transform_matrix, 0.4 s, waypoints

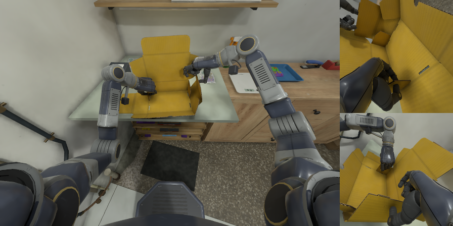R 578 -99 145, 12 26 -96, 24 93 29, 34, tips 14 13 109, 15 80 111, 6 43 74, -10 41 66, -21 39 59. L 586 125 34, 41 6 -91, -15 99 0, 0, tips 15 -35 106, 20 -49 107, 7 -46 59, -10 -43 56, -22 -41 51. Base. Camera 102 0 507, 60 1 -80, 2 -100 0
right matrix: -0.963 0.241 0.118 0.578 0.264 0.928 0.264 -0.099 -0.046 0.285 -0.957 0.145; gripper: 0.034; thumb: 0.014 0.013 0.109; index: 0.015 0.080 0.111; middle: 0.006 0.043 0.074; ring: -0.010 0.041 0.066; little: -0.021 0.039 0.059
left matrix: -0.898 -0.154 0.412 0.586 -0.142 0.988 0.061 0.125 -0.416 -0.003 -0.909 0.034; gripper: 0.000; thumb: 0.015 -0.035 0.106; index: 0.020 -0.049 0.107; middle: 0.007 -0.046 0.059; ring: -0.010 -0.043 0.056; little: -0.022 -0.041 0.051
base: 0.000 0.000 0.000

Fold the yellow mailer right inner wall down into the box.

right matrix: -0.953 0.281 0.109 0.584 0.301 0.896 0.327 -0.093 -0.006 0.345 -0.939 0.150; gripper: 0.033; thumb: 0.016 0.014 0.109
left matrix: -0.910 -0.150 0.385 0.587 -0.138 0.989 0.057 0.126 -0.390 -0.001 -0.921 0.010; thumb: 0.020 -0.056 0.094; index: 0.024 -0.032 0.094; middle: 0.007 -0.045 0.063; ring: -0.011 -0.043 0.056; little: -0.021 -0.041 0.051
